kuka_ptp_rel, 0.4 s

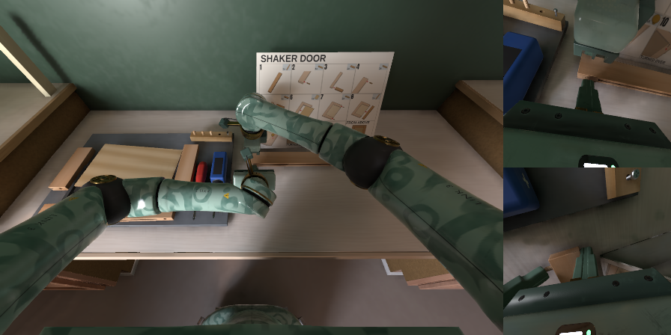R joints 80 0 -79 53 84 -93 -9, 628 0 776, 22 1 -97, 97 0 22, 0. L joints 67 12 -94 99 33 -105 -52, 544 -6 782, 82 1 -58, 1 -100 0, 0. Torso joints 244. Base. Head 0 53. Camera 179 0 1270, 61 0 -80, 0 -100 0

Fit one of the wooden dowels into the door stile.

R: PTP_REL {A1 0.35, A2 -0.98, A3 0.49, A4 -2.91, A5 -0.13, A6 0.83, A7 -2.21}
R: GRIP(0.1)
L: PTP_REL {A1 -2.11, A2 0.19, A3 1.37, A4 4.63, A5 1.16, A6 -6.32, A7 1.75}
L: GRIP(0.3)
